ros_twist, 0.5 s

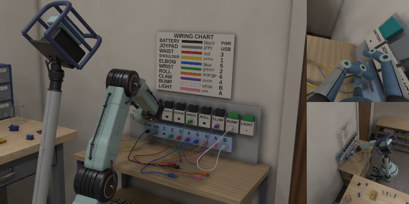R 584 246 155, 52 78 -35, 85 -50 14, 34, tips 0 28 102, 20 11 146, -20 12 146. Base. Camera -942 -800 652, 83 51 -22, 53 -85 1

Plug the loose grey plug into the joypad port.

twist: {linear: {x: -0.035, y: 0.017, z: -0.033}, angular: {x: -0.81, y: 0.39, z: -0.02}}
gripper: {position: 0.033}
thumb: {thumb_x: 0.000, thumb_y: 0.000, thumb_z: 0.000}
index: {index_x: 0.000, index_y: 0.000, index_z: 0.000}
middle: {middle_x: 0.000, middle_y: 0.000, middle_z: 0.000}
cmd_vel: {linear: {x: 0.000, y: 0.000}, angular: {z: 0.000}}
